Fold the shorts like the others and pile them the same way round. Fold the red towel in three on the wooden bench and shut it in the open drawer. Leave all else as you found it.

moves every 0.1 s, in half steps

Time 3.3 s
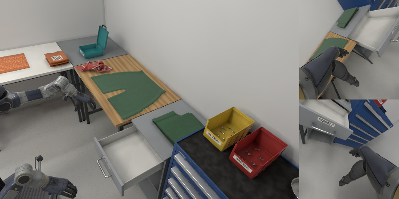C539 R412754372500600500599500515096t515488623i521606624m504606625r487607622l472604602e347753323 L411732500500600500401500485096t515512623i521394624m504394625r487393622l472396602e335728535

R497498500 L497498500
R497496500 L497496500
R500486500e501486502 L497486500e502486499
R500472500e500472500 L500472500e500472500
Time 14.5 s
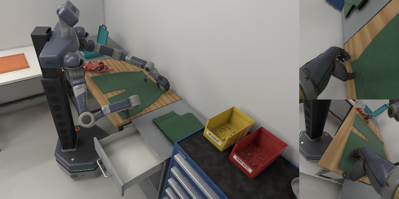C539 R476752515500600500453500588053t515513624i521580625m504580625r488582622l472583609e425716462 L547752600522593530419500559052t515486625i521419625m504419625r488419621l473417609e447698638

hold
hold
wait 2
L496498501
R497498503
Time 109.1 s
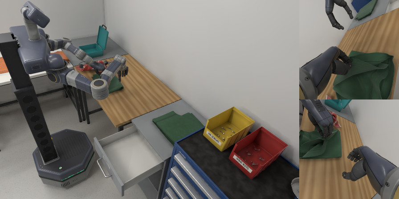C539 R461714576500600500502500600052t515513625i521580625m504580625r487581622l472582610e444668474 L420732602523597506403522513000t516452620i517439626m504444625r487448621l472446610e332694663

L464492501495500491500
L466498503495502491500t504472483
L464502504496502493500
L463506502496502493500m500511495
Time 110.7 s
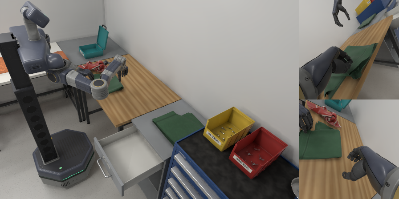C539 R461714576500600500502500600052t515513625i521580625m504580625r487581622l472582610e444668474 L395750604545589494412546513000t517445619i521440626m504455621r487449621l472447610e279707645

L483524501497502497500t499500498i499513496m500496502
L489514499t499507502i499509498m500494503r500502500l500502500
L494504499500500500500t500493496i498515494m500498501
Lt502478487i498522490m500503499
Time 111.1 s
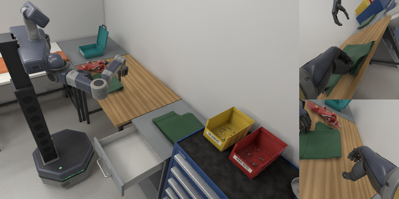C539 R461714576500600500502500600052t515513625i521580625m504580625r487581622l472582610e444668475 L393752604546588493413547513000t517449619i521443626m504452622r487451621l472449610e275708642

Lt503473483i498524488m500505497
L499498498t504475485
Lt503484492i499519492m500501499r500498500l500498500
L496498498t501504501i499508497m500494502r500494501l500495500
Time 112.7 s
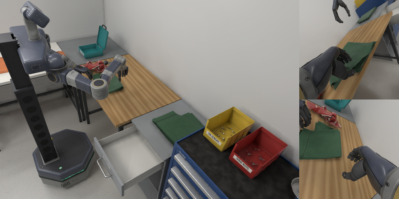C539 R461714576500600500502500600052t515513625i521580625m504580625r487581622l472582610e444668475 L388744605533594497406533508033t515477624i521429625m504429625r487428622l472426610e279699650

L492468506500490513500t500504500i500497500m500497500r500497500l500497500
L495472509499488508500i500498500m500498500r500497500l500498500
L500474516499486508500i500498500r500498500
L504474517499486508500t500502500i500498500m500498500r500498500l500498500
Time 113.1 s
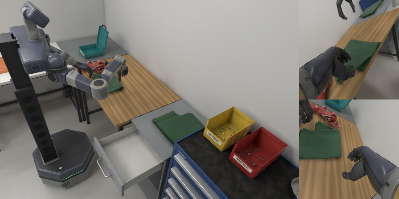C539 R461714576500600500502500600052t515513625i521580625m504580625r487581622l472582610e444668474 L387738608526597499403526499039t515480624i521426625m504426625r487425622l472424610e284697655

L509474521499486508500e537486526
L512474524499486508500t500502500i500499500m500498500r500499500l500498500
L516476528498488507500i500499500r500499500
L518476531498488507500t500502500i500498500r500499500l500498500
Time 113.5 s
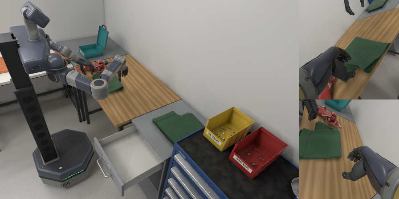C539 R461714576500600500502500600052t515513625i521580625m504580625r487581622l472582610e444668474 L390733613521598500403521490042t515482624i521425625m504424625r487424622l472422610e291693660

L523474533499486508500r500499500
L526476538499486508500m500499500r500498500
L531476540499486508500i500499500
L533476543499486508500t500502500i500499500m500498500r500498500l500499500
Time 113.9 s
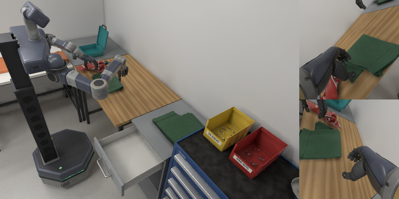C539 R461714576500600500502500600052t515513625i521580625m504580625r487581622l472582610e444668474 L396728623513599501403513478045t514483624i521423625m504423625r487422622l472421610e300688664

L536476546499486506500
L539476550499486506500i500498500m500498500r500499500l500498500e538468515
L542476553499486508500
L546476555499486508500t501502500i500498500r500498500l500498500
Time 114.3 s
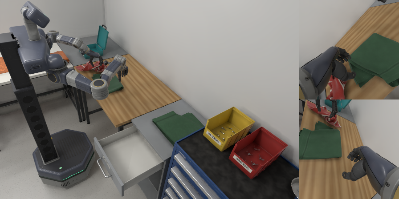C539 R461714576500600500502500600052t515513625i521580625m504580625r487581622l472582610e444668474 L405723634507600501405507468048t514485624i521421625m504421625r487421622l472419610e309682667

L550478557498486507500m500499500
L551478561498486507500i500499500m500499500l500498500e548476504
L553480563499486508500t500501500e546470506
L551480561501488507500e547472503
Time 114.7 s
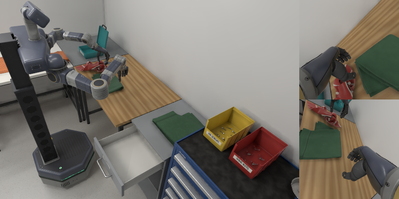C539 R461714576500600500502500600052t515513625i521580625m504580625r487581622l472582610e444668474 L416719646502600500409501459051t515486624i521420625m504420625r487420622l472417610e319676669

L532488538
L510494512500498500500
hold
hold
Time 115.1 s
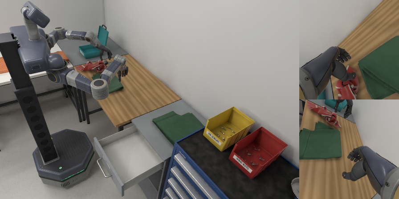C539 R461714576500600500502500600052t515513625i521580625m504580625r487581622l472582610e444668474 L420717651500600500410500457051t515486624i521420625m504420625r487420622l472417610e323675669

R496506508498504501500t500499500i500501500m500501500r500501500l500501500 L500508497t500501500i500499500m500499500r500499500
R496516517498508501500t500498500i500502500m500502500r500502500l500502500 L506516498
R497520521498508501500 L508518501498500501500
R496522524498508501500i500502500m500502500r500502500l500502500 L507520499t500501500i500499500m500499500r500499500
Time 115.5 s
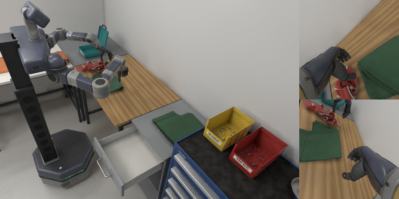C539 R461717579499600499506501600055t515512625i521581625m504582625r487582622l472584610e446668477 L421720651500600499410499457053t515487624i521419625m504419625r487419621l472417610e324676668

R495524525498510501500 L507522496498500501500
R493524526500512500500t500498500i500502500m500502500l500502500 L510522497498500501500l501499500
R495526528500512500500r500501500e512496529 L512522498498500501500
R494530531498512501500r500502500 L512526498498500501500t500501500i500499500m500499500r500499500
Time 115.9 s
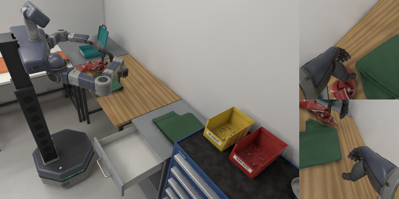C539 R460723586498600498516502599058t515510625i521583625m504584625r487584622l472587610e448668482 L424726650498600498410497457054t515488624i521419625m504419625r487418621l473416610e326679668

R496532532498514501500m500501500 L513528500498500501500
R493534535498514501500t500498500i500502500m500501500l500501500 L514530498497500503500
R494534536498514501500m500501500 L516530497
R494536536497516503500m500502500r500501500l500502500 L514532498497500500500t500501500i500499500r500499500l500499500e515512496
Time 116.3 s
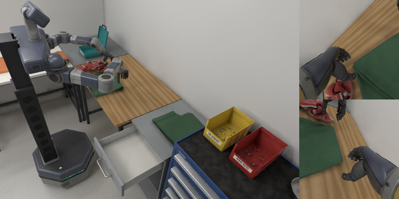C539 R459730593496600497525504597061t515509625i521585625m504584625r487585622l472588609e450669491 L427732650497600496410495457055t515488624i521418625m504418625r487417621l473416610e330682667

R494538539497516503500e509504555 L514534498496500501500
R492540543498516501500t501498500i500501500m500502500r500502500 L516536497497500503500m500499500
R493542545498518501500 L519538497497500503500
R492544546497520503500t500498500i500502500m500502500r500502500l501501500 L520540496497500503500t500501500
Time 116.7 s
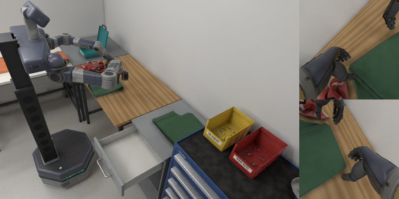C539 R458740603493600495539507592064t515507625i521586625m504587625r487587622l472589609e452671502 L432741650494600493410492457057t515489625i521417625m503417625r487417621l473415610e334685665

R493546548497520503500 L519540497497500503500
R492546546498518501500 L517542496
R495542528500512500500e496520542 L512540498
R496536508e498516520 L503536497e508516494
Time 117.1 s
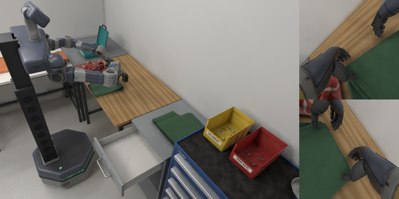C539 R457750611491599494548509587066t515506625i521587625m504588625r487588622l473588609e451676514 L435750649493599491410490458058t515490625i521417625m503417625r487417621l473415610e338690663

R499532498e498518507 L499530498500500500500e506510495
R497528497 L499526498
R497524497 L499524498
R499518498 L499520498
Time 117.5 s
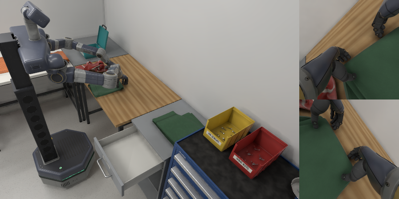C539 R456756611491599495548509587066t515506625i521587625m504588625r487588622l473588609e451680515 L435756649493599491410490458058t515490625i521417625m503417625r487417621l473415610e338693662

R500512500 L499512498
R499508498 L497506497
L496504498
Lm501499500
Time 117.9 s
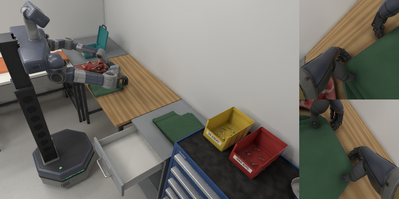C539 R457757611492600495548508587067t515506625i521587625m504587625r487588622l473588609e451681515 L435757649493599492410490458058t515490624i521417625m504417625r487417621l473415610e338693662

L499504498
Rt501500500m501500501
Rt500503500i500498501m501498501r500498500l499499500 Lr500502500l500502500
R497504497498500501500t500505500i500496500m500499500r500493500l499495500 L496504498498500501500t501495500i500503500m500501500r500506500l500506500
R495504494t501513500i500492500m500497500l499496500 L495504497t501488499i499506500m500503500
R495504494497500503500t501525497i500487499m500493499l500498499 L495504497498500501500t501478497i499511499m500506499
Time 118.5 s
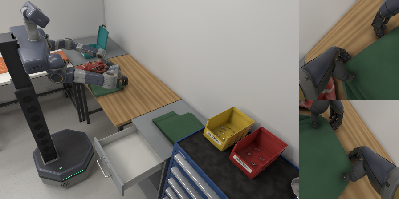C539 R456757611492600495548509587061t515509625i521583625m504587625r487582622l473581611e451681515 L435757649493599491410490458054t515488624i521420625m504417625r487421621l473420610e338693662

R496504493t502528496i500486499m500490500r500497500l499500498 L493504495497500503500t502475496i499512499m500508500r500503500l500502499
R498504494t501524495i500487498m500488499r500494500l499497498 L495502497t502475494i500513498m500509499r500505500l500505500
R498504494498500501500t501512498r500492500l500491498 L496502498t500507502i501498501m500502501r500502500l500501500
R496502495497500503500t500501500i500498500m500496500r500495500l500497499 L496502498501500502500t499507502i501499501r500507500l500506500
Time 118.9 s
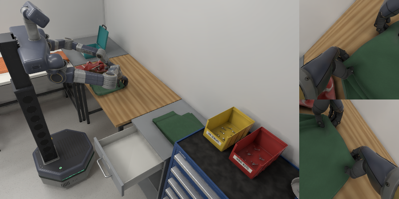C539 R456757610491599494548510587024t516533621i521569624m504576624r487578622l473578610e451681515 L434757649492599490410488458022t516466621i521432624m504426624r487425622l473424609e338694662

R496500495t499491502i500504501m500500501r500499500l500501499 L495502497500500503500t499505502i500500501m500499501l500506500
R496502495498500501500t499485503i500506502m500502502r500502500l500504500 Lt499502501i500502500r500504500l500504500
R496502493497500500500t499487503i500503501m500500501r501500500l500501500 L492504496498500504500t499505501m500504500r500499500l500499500
R495502491496500501500t499489502r500499500 L492504496498500504500t500501501i500502500m500501500r500502500l500502500
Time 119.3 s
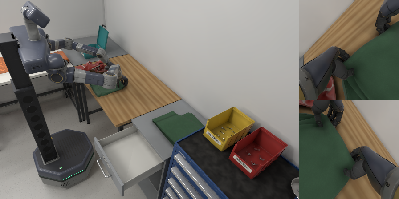C539 R456757609490599492548512587036t515523624i521574626m504574625r487575622l473577609e451680515 L433757649490599489410486458029t515472623i521430625m504426625r487430622l473428609e338693662

R494504492t499497501i500497500m500496501r500496500l500496500 L492504496498500504500t500496499i500505499m500501500
R495504494497500503500t500506499i500496499m500499500r500494500l500494500 L493504495498500504500t501488497i500508498m500502499r500504500
R496504493495500504500t501517497i500492499m500498500 L493504495498500504500t501482495i500511497m500505499l500502500
R496504493495500504500t503528492i500487497m500495498r500496500l500496500 L495502497498500504500t502478493i499512497m500507499l500502500
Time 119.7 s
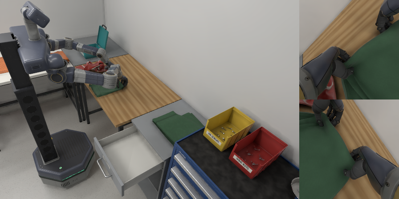C539 R455757609489599490548514587034t515523624i521571625m504572625r487570622l473572609e451680515 L433757648488599488411484458021t515468622i521434624m504428624r487433622l473430609e339693662

R496504493494500502500t504534486i499482495m500491497 L493502498498500504500t503477491i499514496m500507499r500502500l500502500
R496504493494498502500t503529487i499483495m500490498r500497500l500497500 L493504498497500505500t503479491i499514496m500507499r500503500l500503500
R498500494495498504500i499484495m500492499r500496500l500496500 L493504498497500505500t502481491i500516495m500506498r500504500l500503500
R498500494494500505500t502517492r500496500l500496500 L493504498498500507500r500504500l500503500
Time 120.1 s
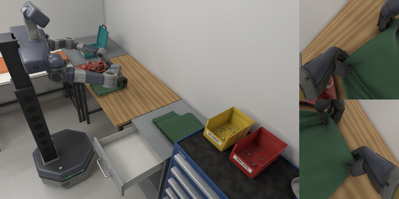C539 R454758608486598486547518586005t516545619i520565624m504565624r487566622l472568609e451680516 L432757648485598486411480458007t517457620i521436624m504434624r487435622l472434609e339692662

R496502493493500504500t503519490i500481494m501492498r500496500l500496500 L493504498496500508500t502479490i499519494m500507498r501504500l500503500
R496502493491500502500m501492498r500496500l500497500 L492504496496500508500t502479489
R496502493490500503500t503521489i500480493m501491497l500497500e499492514 L492504496498502507500t502476488i498520493m500508498r500503499l500502500
R496504493t503523488i499479493m500491497r500497499 L493506498t503474486i499522492m501508498r500504499l500502500
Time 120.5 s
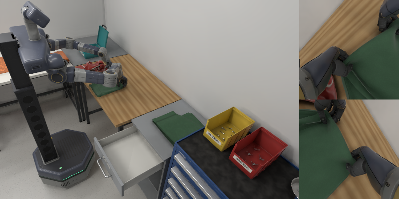C539 R454757607484597481546524585004t517545619i522564625m504564624r487562622l472564609e450679518 L431757647480597484412475459005t517457620i520437625m504436624r488437622l472437609e341692661

R498504491t503524487m500491497l500498500 L492506499t503474485i500523491m501508497
R497506490i498478492m500490497r500497500 L490506498t503473485m501509497l500502500
R497508490t503524486r500497500l500498500 L490508498i498524491r500503500
R497508490t503525486i498477491m500489496 L492508496
